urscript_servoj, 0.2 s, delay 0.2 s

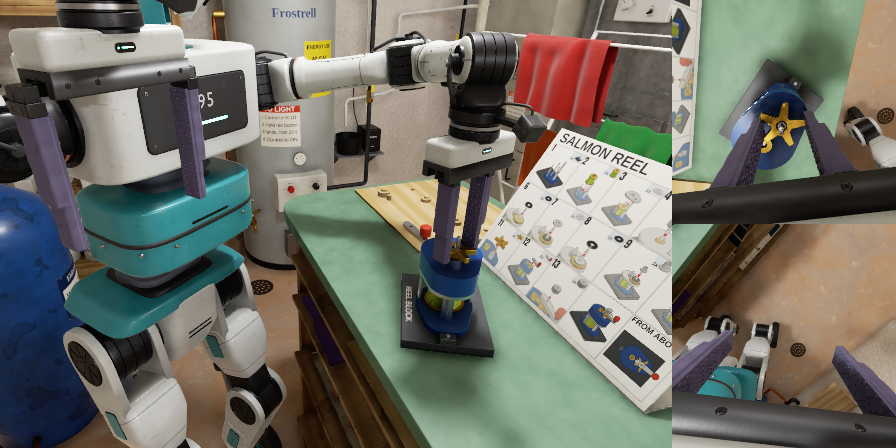R joints -7 136 40 122 -37 86 -131, 298 -226 290, 0 0 -100, 0 -100 0, 128. L joints 100 22 -89 76 -82 96 32, 534 104 159, 1 -2 -100, -38 -92 1, 51. Torso joints 382. Base. Camera 670 -462 476, -46 76 -45, 85 52 1
servoj([-0.1157, 2.3785, 0.6966, 2.1231, -0.6468, 1.4929, -2.2783]) # right
rq_move(0) # right
servoj([1.7437, 0.3812, -1.5454, 1.3188, -1.4370, 1.6779, 0.5546]) # left
rq_move(154) # left
set_torso([0.382])
set_base([0.000, 0.000, 0.0000])

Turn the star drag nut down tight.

servoj([-0.1120, 2.3772, 0.6975, 2.1259, -0.6455, 1.4937, -2.2762]) # right
servoj([1.7241, 0.3864, -1.5104, 1.3334, -1.4591, 1.7109, -0.3024]) # left
rq_move(184) # left
set_base([0.000, 0.000, -0.0006])
